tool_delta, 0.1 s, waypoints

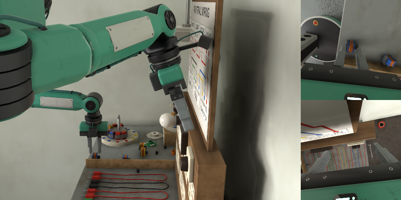R 79 244 679, 35 94 0, -1 0 -100, 110. L -226 599 1225, 0 100 0, 100 0 4, 25. Base. Camera 653, 0 30 96, 100 -1 0

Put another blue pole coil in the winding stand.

R500500500500499500500 L500500516500500500499 B500500500
